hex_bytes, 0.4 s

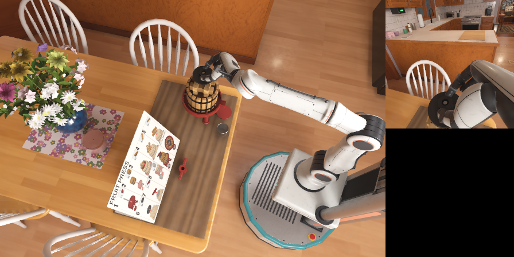R 55 988 697, -61 78 17, 23 -3 97, 18, tips 26 40 176, 25 93 178, 9 64 89, -15 61 79, -31 59 72. Base. Camera 2086, 0 92 40, 100 0 0

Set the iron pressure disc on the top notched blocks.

73C7F58F5800800800FAE800800800800800800800800800800800800800800800800800800
